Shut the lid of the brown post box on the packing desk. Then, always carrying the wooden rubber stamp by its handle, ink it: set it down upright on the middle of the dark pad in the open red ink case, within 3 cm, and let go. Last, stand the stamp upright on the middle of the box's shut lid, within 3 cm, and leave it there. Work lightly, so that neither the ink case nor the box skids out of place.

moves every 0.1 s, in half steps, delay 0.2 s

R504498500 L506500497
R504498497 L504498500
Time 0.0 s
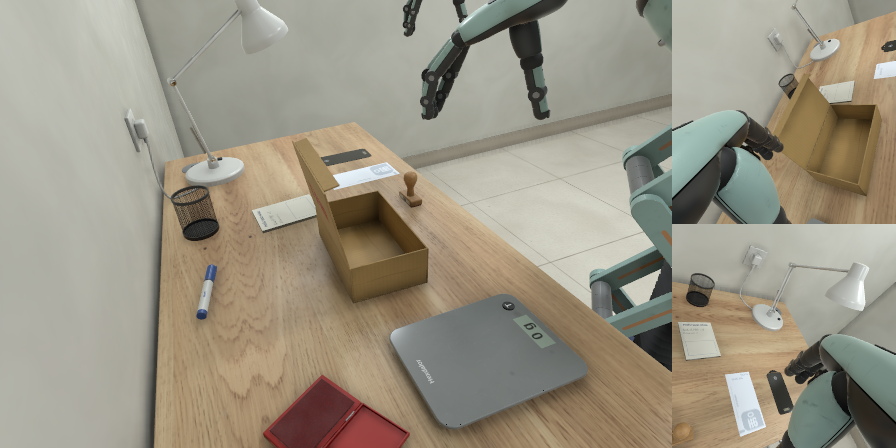C532 R549534479500600500410500544096t515488623i521606624m504606625r487607622e632494526 L541539370499600500590500457096t515512623i521394624m504394625r487393622e605541307

L498500499502500501500
L489504499504498500500e489486503
L479510497507494499500e487494507
L468516500509492500500e482498511
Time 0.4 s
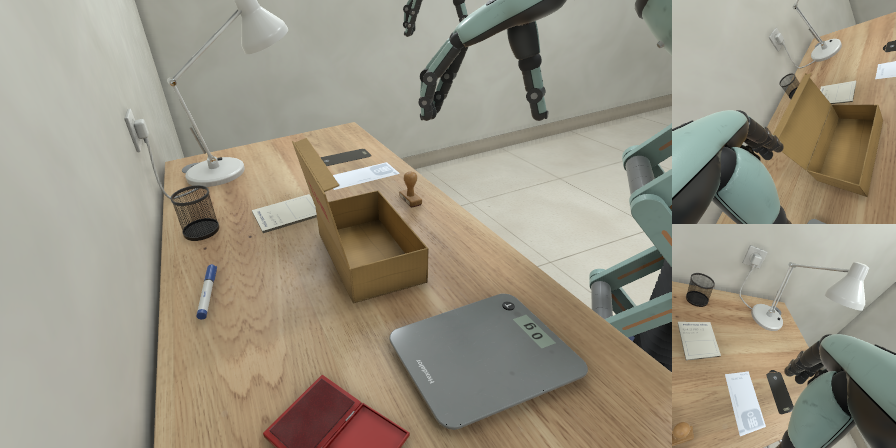C532 R549534479500600500410500544096t515488623i521606624m504606625r487607622e632494527 L540540370499600501590501457096t515512623i521394624m504394625r487393622e605541307

L460522503511492501500e480508516
L450526507511490501500e470512525
L443528512511490501500e465512531
L436532519511490501500e459512537
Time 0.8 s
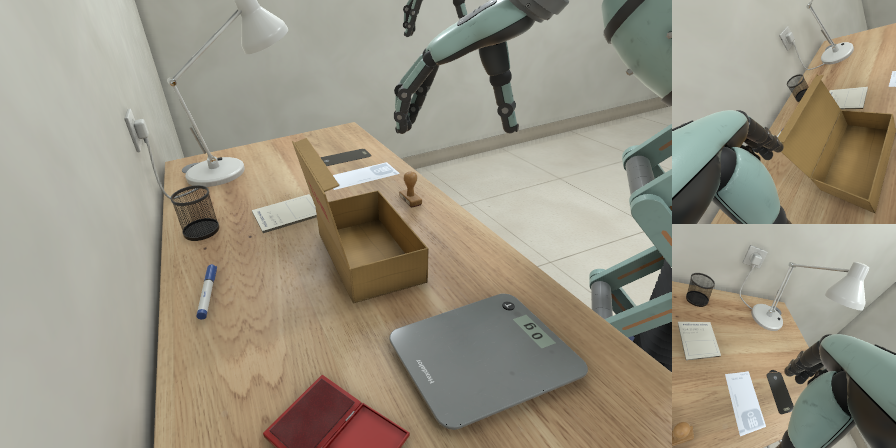C532 R549534479500600500410500544096t515488623i521606624m504606625r487607622e632495527 L531543371500600507593503463096t515512623i521394624m504394625r487393622e603545310

L432534526510490503500e454516545
L429534536507492504500e446518555
L432532544504492505500e441520563
L432528551502494505500e439518571
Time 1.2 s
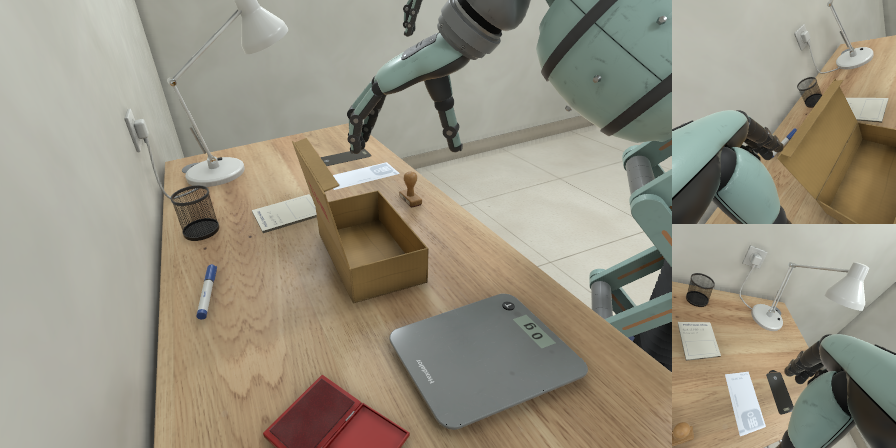C532 R549533479500600500410500544096t515488623i521606624m504606625r487607622e632494526 L517550377498599514595506470096t515512623i521394624m504394625r487393622e597547315

L435522560501496507500e439512576
L438514562498498508500e441506577
L445510561494498510500e444500576
L451502559491500511500e447494574
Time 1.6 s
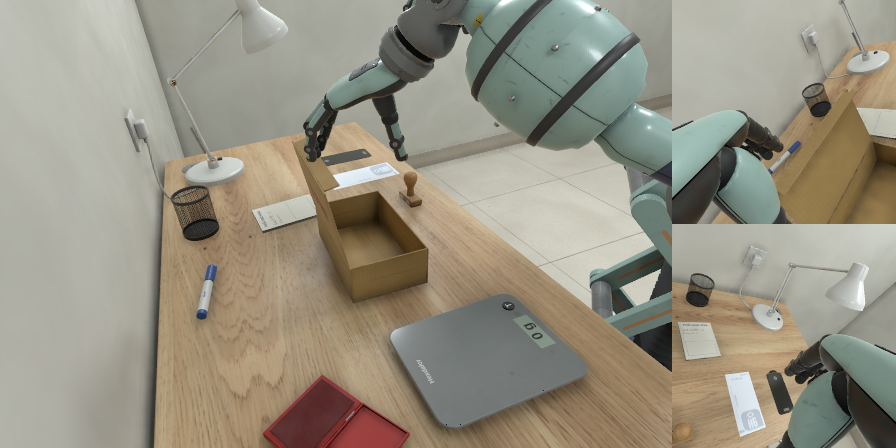C532 R549533479500600500410500544096t515488623i521606624m504606625r487607622e632494527 L502556388495599515596509474096t515512623i521394624m504394625r487393622e587549326

L457496556491500511500e452488569
L464494548492500509500e460488563
L471490539494500510500e467488555
L479490529495500509500e473490549
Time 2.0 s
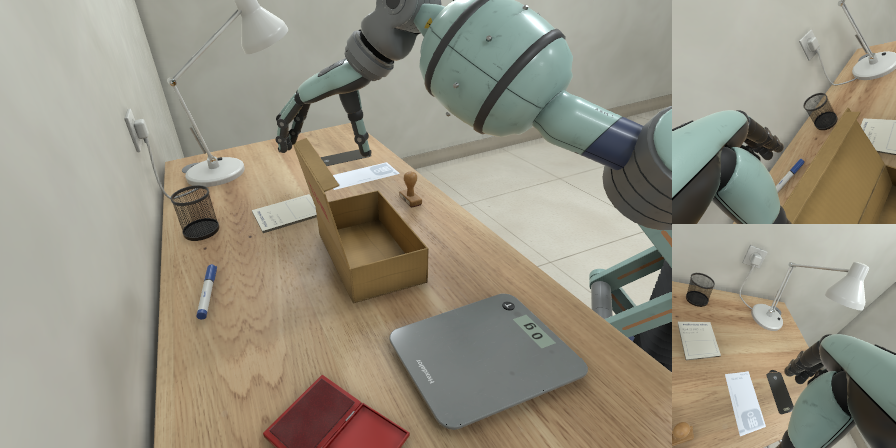C532 R549534479500600500410500544096t515488623i521606624m504606625r487607622e632495527 L491557400489599509595513473096t515512623i521394624m504394625r487393622e579547337

L487492518496500507500e478492540
L494494510
L499498502499500502500
hold
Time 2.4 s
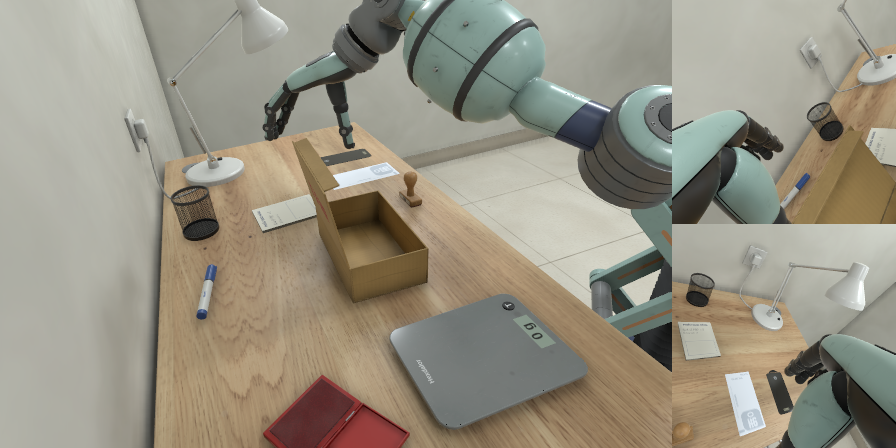C532 R549534479500600500410500544096t515488623i521606624m504606625r487607622e632494526 L486556406484599505595517473096t515512623i521394624m504394625r487393622e575544343

hold
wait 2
L504498497
L506496497
hold
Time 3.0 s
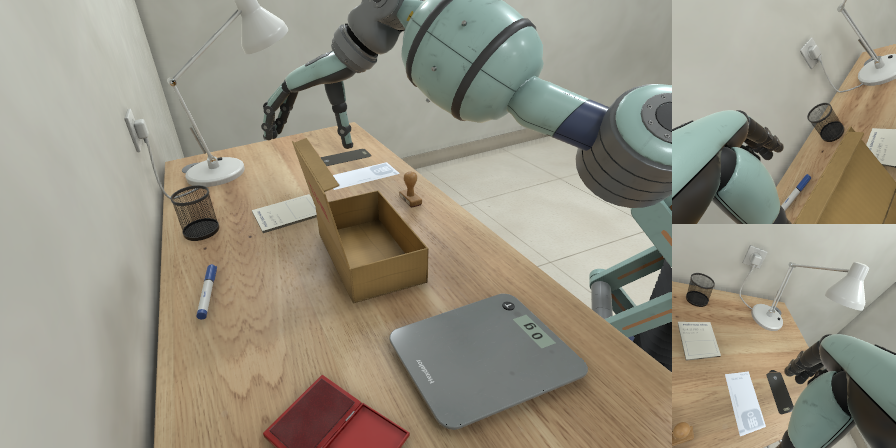C532 R549534479500600500410500544096t515488623i521606624m504606625r487607622e632494527 L486556406483598505595517473096t515512623i521394624m504394625r487393622e574544344

hold
L504498497
hold
L504502497t500499501i500501501m500502500r500502500
L501520498t500495501i500505501m500505500r500505500
L499540497t500492501i500508501m500508500r500508500
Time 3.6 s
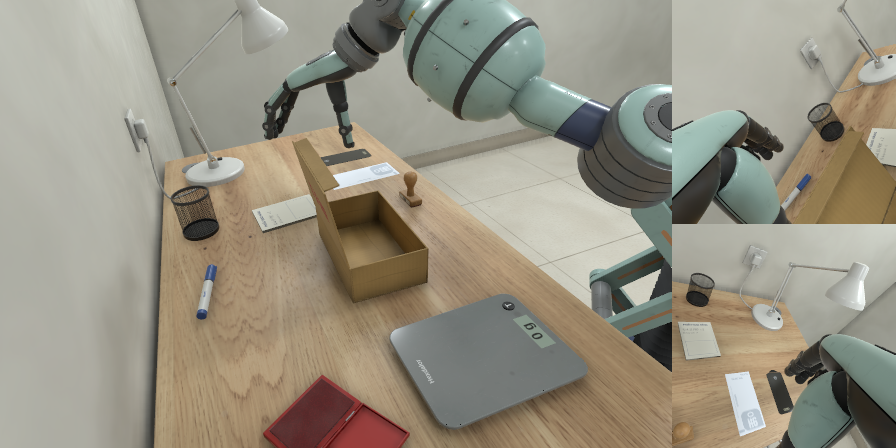C532 R549534479500600500410500544096t515488623i521606624m504606625r487607622e632494527 L486555406483598505595517473096t515512623i521394624m504394625r487393622e575544343

L499558497t500490501i500509501m500510500r500510500
L499568497t500494500i500505500m500511500r500510500
L504570500t500495500i500504500m500505500r500505500
L516562504t500496500i500504500m500504500r500504500
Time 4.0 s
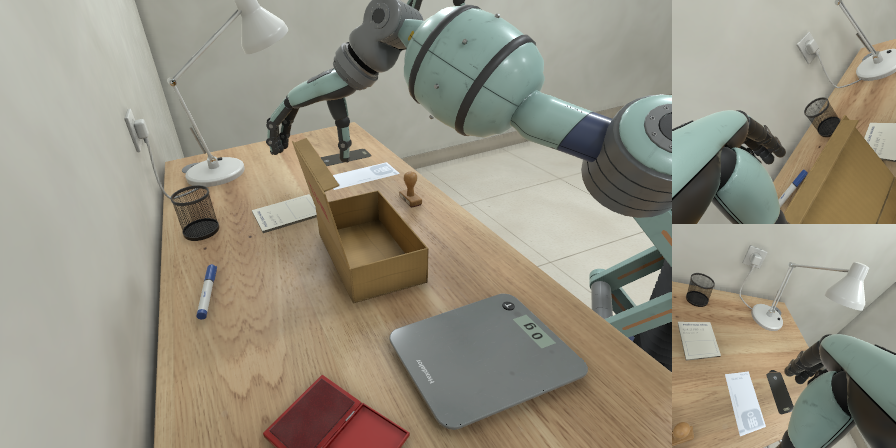C532 R549534479500600500410500544096t515488623i521606624m504606625r487607622e632494527 L485563406483598505595517473086t515503624i521403626m504402625r488402622e576547342

L543540513i500501500m500501500r500502500
L568520518t500488501i500505501m500504500
L584508522t500498500i500501500m500501500
L586508523t500493500i500504500m500502500
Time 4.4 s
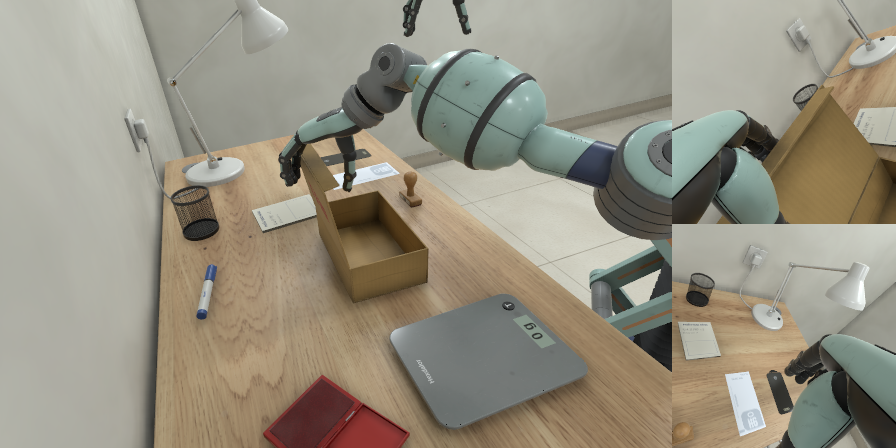C532 R549534479500600500410500544096t515488623i521606624m504606625r487607622e632494527 L489576407483598504595517473074t515498624i521408626m504409625r488409622e579553340

L583518524t500505499i500500499m500499500
L579532523
L572546520e512522500
L565556518
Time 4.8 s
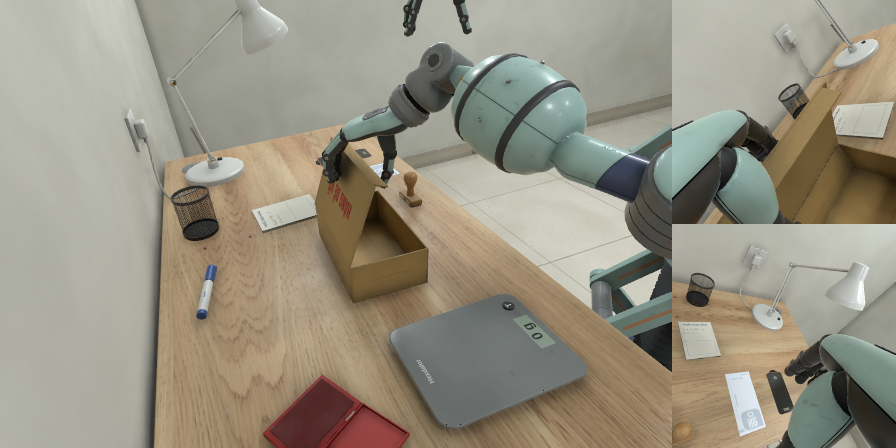C532 R549533479500600500410500544096t515488623i521606624m504606625r487607622e632494527 L506579412483598505595518473066t515492625i521411626m504411625r488409622e584556334

L556564515
L544568511
L530564508
L520552505
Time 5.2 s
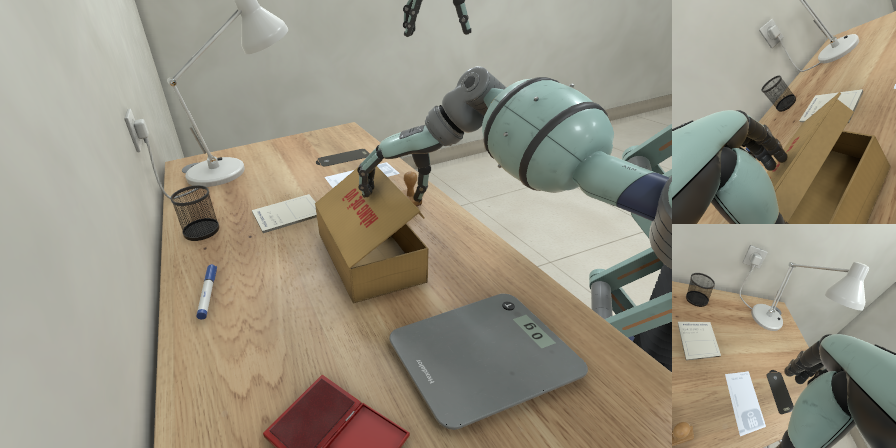C532 R549534479500600500410500544096t515488623i521606624m504606625r487607622e632495526 L519590416483598505595518473072t515497624i521410625m504410625r488409622e589560332

L511538501
L505524498
L504512497
hold
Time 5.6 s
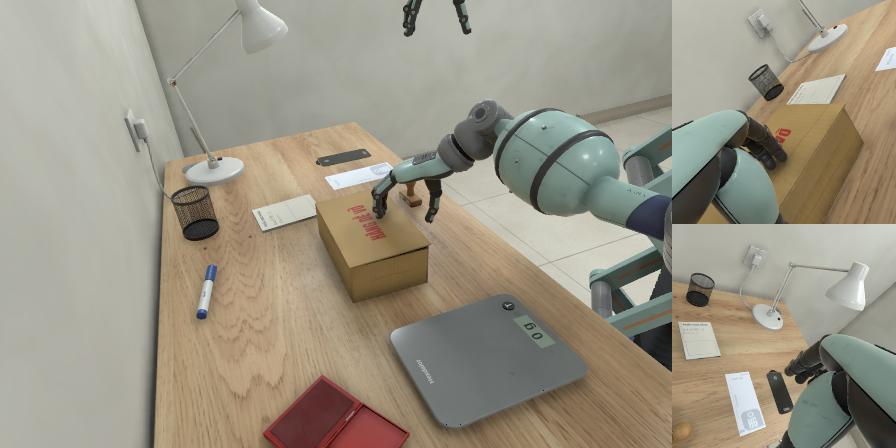C532 R549534479500600500410500544096t515488623i521606624m504606625r487607622e632494526 L524602417483598504595517473072t515497624i521410625m504410625r488409622e592565332

hold
hold
L501490498
L503472502500502496500
L504456521501514498500
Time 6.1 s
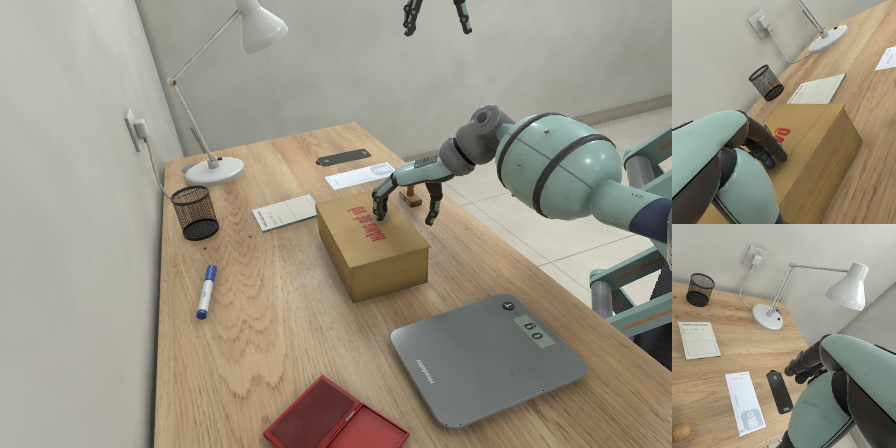C532 R549533479500600500410500544096t515488623i521606624m504606625r487607622e632495526 L524603417482598505594519473072t515497624i521410625m504409624r488409622e593565331

L511454541500526500500
L514464553500534500500
L514478556500536500500
L513488555502536501500
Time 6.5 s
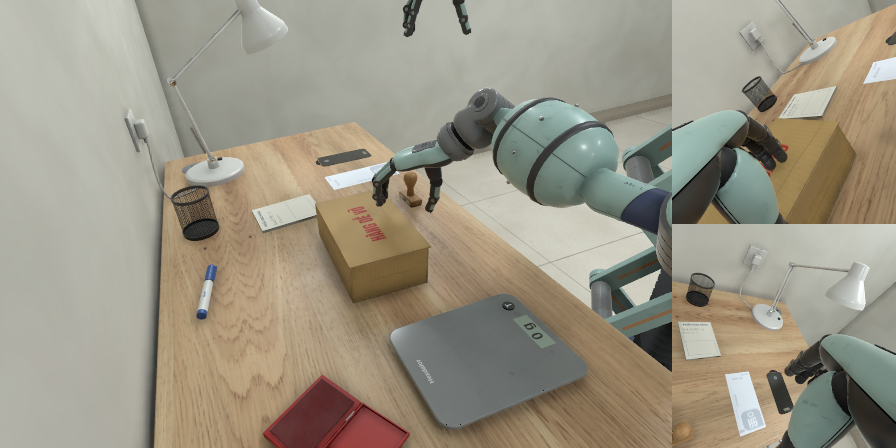C532 R549534479500600500410500544096t515488623i521606624m504606625r487607622e632495526 L525596422483598506592518464072t515497624i521410625m504410625r488409622e590563333

L512490552502538501500
L511492550502538501500
L512494548500536500500
L512498548500536500500
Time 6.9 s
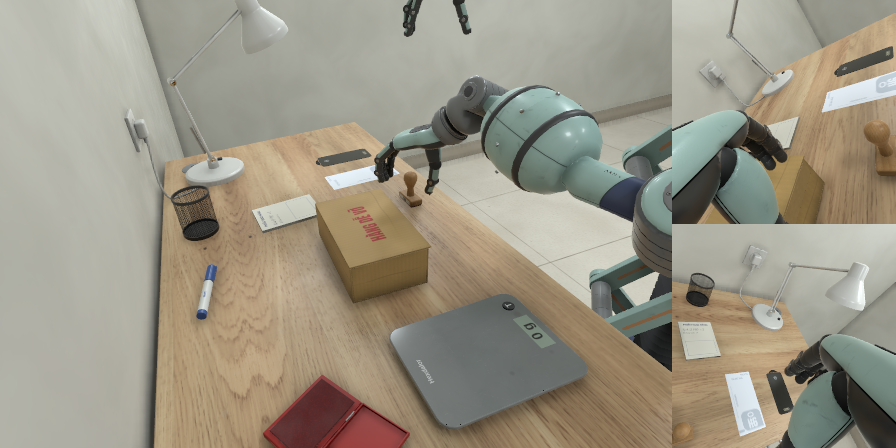C532 R549534479500600500410500544096t515488623i521606624m504606625r487607622e632494526 L527593434485598511579518441072t515497624i521410625m504410625r488409622e586562337

L513498551503536499500
L514498553503536499500
L513500555502536501500e472496553
L512504560500536500500
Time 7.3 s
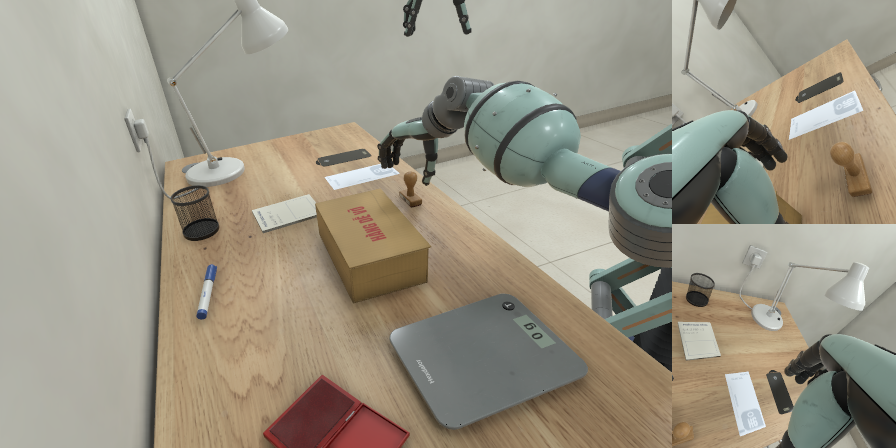C532 R549534479500600500410500544096t515488623i521606624m504606625r487607622e632494526 L529592445489598514560518422072t515497624i521410625m504410625r488409622e583562343

L513508562500534500500
L513514558502524501500
L511516545502514501500
L508510523500506500500
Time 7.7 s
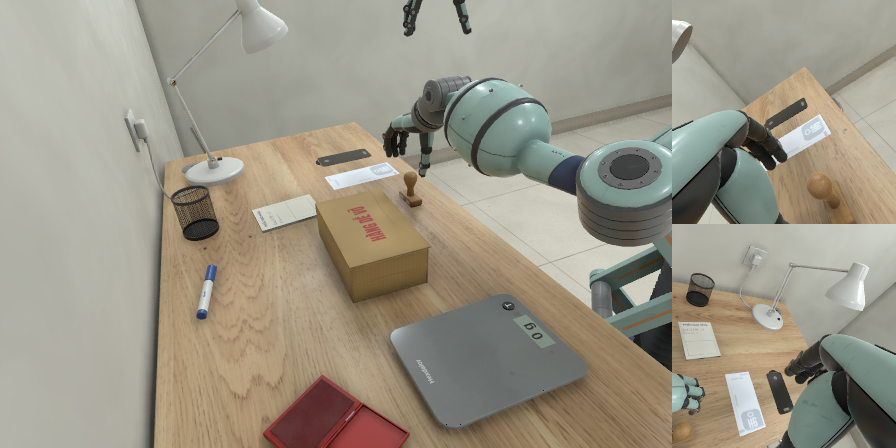C532 R549534479500600500410500544096t515488623i521606624m504606625r487607622e632494526 L532593458493598517538518409072t515497624i521410625m504410625r488409622e578561352

L506502506
hold
hold
L503516499t500496500i500503500m500502500r500502500
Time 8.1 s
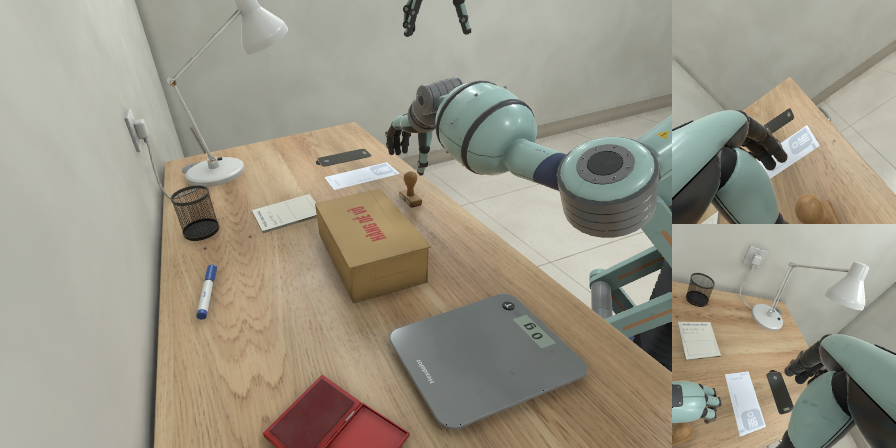C532 R549534479500600500410500544096t515488623i521606624m504606625r487607622e632494526 L533596464494598518532519407072t515497624i521410625m504410625r488409622e577563357

L502536501t500493500i500506500m500505500r500505500
L503546504t500490500i500509500m500508500r500508500
L502542505t500489500i500510500m500510500r500510500
L501534503t500489500i500511500m500511500r500511500
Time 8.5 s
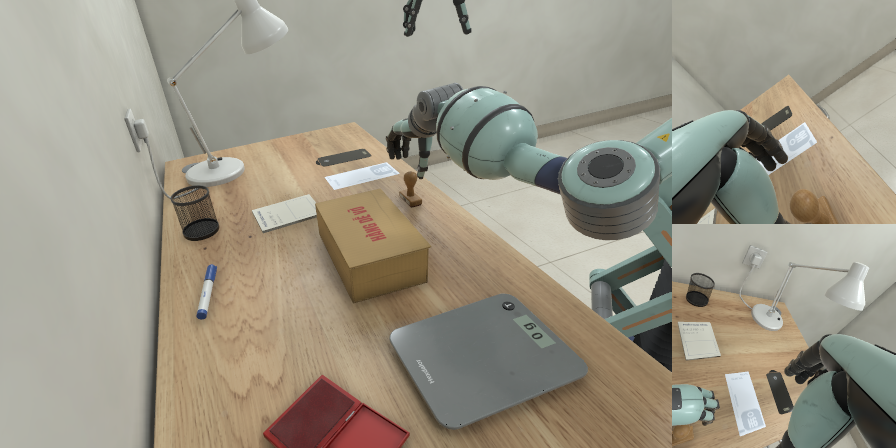C532 R549534479500600500410500544096t515488623i521606624m504606625r487607622e632494526 L533600464494598518532518407066t515493624i521413625m504412625r488411622e578564358

L502522501t500490500i500511500m500511500r500511500
L502508501t500491500i500511500m500511500r500511500
Lt500491500i500511500m500511500r500511500
Lt499491500i500504500m500505500r500507500
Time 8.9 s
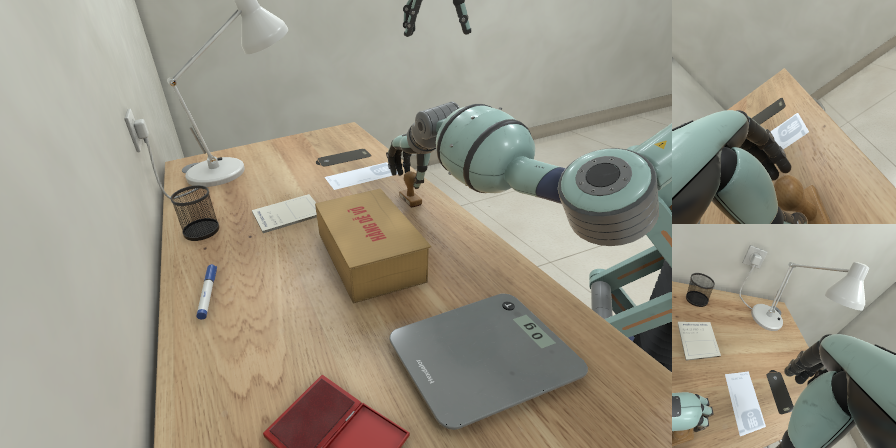C532 R549534479500600500410500544096t515488623i521606624m504606625r487607622e632494526 L533607465494598518532518407039t515480624i521427625m504425625r488425622e580567359

Lt500503500i500499500m500505500r500505500
Lt500497499i500504499m500501499r500505500
Lt501488497i500510498m500504499
Lt502483495i500510497m500503498r500503500
